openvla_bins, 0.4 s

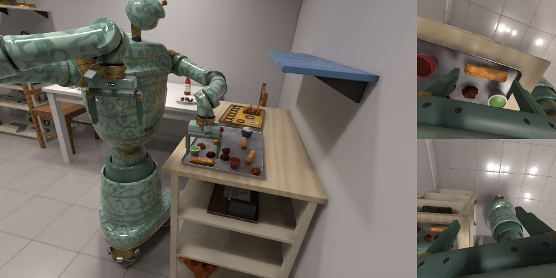R -258 -54 606, -9 89 44, -99 -3 -12, 110. L -22 53 812, -8 89 45, -99 -13 8, 102. Base. Camera 460, 8 -89 -44

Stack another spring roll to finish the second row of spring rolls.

128 128 128 128 128 128 255 127 144 135 128 129 129 237 128 128 128
